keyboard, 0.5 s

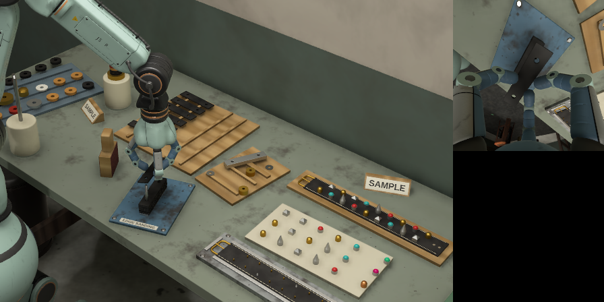R -136 1037 1363, -1 100 0, 95 1 -32, 23, tips 0 -26 133, 13 10 130, -14 9 131. Base. Camera 1133, 1 58 81, 100 -2 0

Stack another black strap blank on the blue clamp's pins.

> f5 s2 i3 e1 j4 x15
